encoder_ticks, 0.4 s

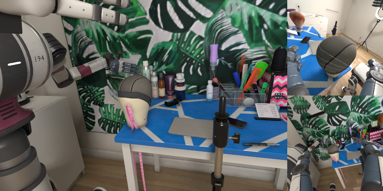R joints 144 56 47 113 26 -46 4, 461 -80 536, -3 100 -7, 98 1 -22, 126, tips 0 -75 145, 23 74 147, 0 74 147, -23 74 147. L joints 136 142 76 92 -46 -93 21, 241 587 269, 75 -61 -25, -60 -79 15, 126, tips 0 92 134, 23 -91 135, 0 -91 135, -23 -91 135. Torso joints 214. Camera 637 -337 475, -29 89 -34, 96 28 -9
3683,2690,2582,3335,2344,1520,2094,126,0,-75,145,23,74,147,0,74,147,-23,74,147,3595,3667,2910,3092,1524,993,2289,126,0,92,134,23,-91,135,0,-91,135,-23,-91,135,214

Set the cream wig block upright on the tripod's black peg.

3684,2691,2582,3335,2344,1520,2095,126,0,-75,145,23,74,147,0,74,147,-23,74,147,3360,3721,2783,3140,1632,1220,2014,126,0,93,133,23,-91,135,0,-91,135,-23,-91,135,213
